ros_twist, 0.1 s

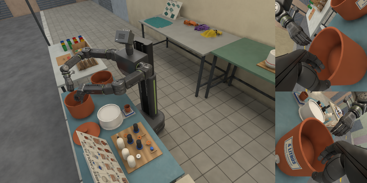R 570 -303 927, 29 -2 -96, 9 100 0, 28, tips 12 19 104, 18 60 105, 3 60 105, -11 60 102, -23 61 92. L 587 -86 929, 29 -2 -96, 10 100 1, 28, tips 13 -19 104, 18 -59 106, 3 -60 105, -10 -60 102, -24 -62 92. Base. Camera 823 1033 1858, -46 -60 -66, -73 68 -11

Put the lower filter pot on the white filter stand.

right_twist: {linear: {x: 0.001, y: -0.004, z: -0.040}, angular: {x: 0.00, y: 0.00, z: 0.00}}
right_gripper: {position: 0.028}
right_thumb: {thumb_x: 0.000, thumb_y: 0.000, thumb_z: 0.000}
right_index: {index_x: 0.000, index_y: 0.000, index_z: 0.000}
right_middle: {middle_x: 0.000, middle_y: 0.000, middle_z: 0.000}
right_ring: {ring_x: 0.000, ring_y: 0.000, ring_z: 0.000}
right_little: {little_x: 0.000, little_y: 0.000, little_z: 0.000}
left_twist: {linear: {x: 0.001, y: -0.001, z: -0.043}, angular: {x: 0.00, y: 0.00, z: 0.00}}
left_gripper: {position: 0.028}
left_thumb: {thumb_x: 0.000, thumb_y: 0.000, thumb_z: 0.000}
left_index: {index_x: 0.000, index_y: 0.000, index_z: 0.000}
left_middle: {middle_x: 0.000, middle_y: 0.000, middle_z: 0.000}
left_ring: {ring_x: 0.000, ring_y: 0.000, ring_z: 0.000}
left_little: {little_x: 0.000, little_y: 0.000, little_z: 0.000}
cmd_vel: {linear: {x: 0.000, y: 0.000}, angular: {z: 0.00}}
